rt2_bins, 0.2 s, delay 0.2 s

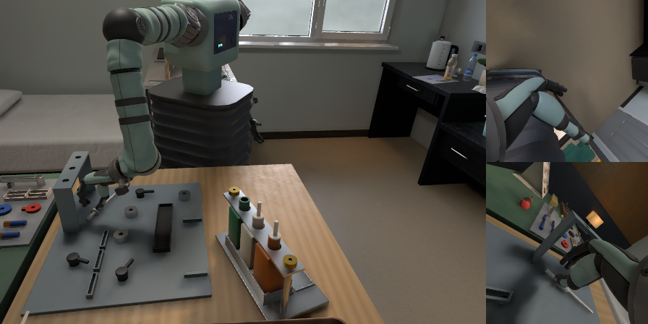R 23 -669 939, -24 -11 -96, -95 -18 26, 20, tips 13 23 104, 20 55 105, 5 55 105. L 145 239 812, 82 -57 -10, -7 -27 96, 81, tips 13 10 103, 18 -89 104, 3 -90 105. Base. Camera 641 -1196 1469, -33 82 -47, 92 40 4

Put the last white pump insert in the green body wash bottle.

0 128 128 128 128 128 128 192 128 128 128 128 128 128 128 128 128 128 128 128 128 128 128 0 128 128 128 128 128 128 128 128 128 128 128 128
